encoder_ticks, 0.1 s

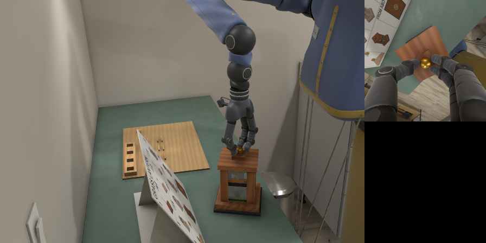R joints 106 0 -110 122 -65 2 -9, 475 157 223, 1 0 -100, -78 -63 -1, 27, tips 0 -26 176, 15 24 178, -15 24 178. Torso joints 876. Base. Camera 707 1293 850, -4 -91 -41, -100 7 -6
3253,2051,792,3442,1312,2076,1944,27,0,-26,176,15,24,178,-15,24,178,876,0,0,2048

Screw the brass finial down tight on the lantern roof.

3269,2045,775,3442,1338,2081,1686,27,0,-26,176,15,24,178,-15,24,178,878,0,0,2048
